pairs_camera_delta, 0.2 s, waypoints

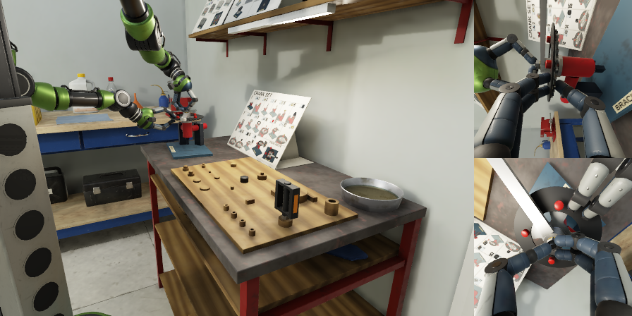R -226 -210 1302, 13 96 24, -90 1 43, 4, tips 0 -11 130, 12 11 131, -12 9 131. L -287 -174 1283, 81 -9 58, -8 97 25, 4, tips 0 10 145, 12 -11 146, -12 -11 146. Base. Camera 1223, 1 -95 -30

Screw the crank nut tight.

R: position x=+0 y=+0 z=+0 rotation rx=-0.1 ry=+0.0 rz=+0.0 grip=-4 thumb thumb_x=+0 thumb_y=+14 thumb_z=-10 index index_x=+0 index_y=-11 index_z=-6 middle middle_x=+0 middle_y=-11 middle_z=-7 | L: position x=+0 y=+0 z=-1 rotation rx=+0.0 ry=+0.0 rz=+0.1 grip=-4 thumb thumb_x=+0 thumb_y=-10 thumb_z=-4 index index_x=+0 index_y=+9 index_z=-4 middle middle_x=+0 middle_y=+8 middle_z=-4 | base forward=+0 left=+0 turn_left=+0.0
